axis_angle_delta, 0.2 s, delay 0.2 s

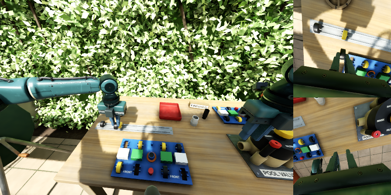R 330 -313 195, 0 0 -100, -4 -100 0, 26. L 451 171 99, -1 3 -100, -3 -100 -3, 15. Base. Camera 119 4 460, 85 4 -53, 5 -100 0

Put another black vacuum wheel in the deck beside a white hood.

right position: 0.0 0.0 0.0
left position: -5.3 -5.2 -1.3; rotation: -0.98 0.03 -0.19 1.6; gripper: 0.0
base: 0.0 0.0 0.0
